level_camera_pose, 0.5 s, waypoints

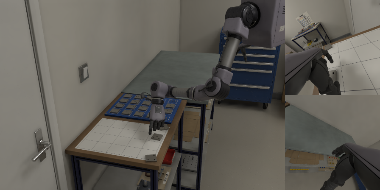R 683 613 2034, 0 100 0, -68 0 74, 96, tips 15 -12 123, 26 105 124, 5 106 125, -16 106 122, -40 102 103. L 29 768 1309, -16 99 2, -2 -2 100, 37, tips 15 -10 115, 24 -82 116, 5 -43 74, -11 -40 66, -27 -38 60. Base. Camera 809, -1 40 92, 100 2 0
R671653758500600500432500574096t500500500i500500500m500500500r500500500l500500500 L507692577484599502498498600037t500500500i500500500m500500500r500500500l500500500 B500500500

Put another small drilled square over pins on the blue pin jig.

L506694531485599499481498598038i500501500m500499500r500500499l500500499
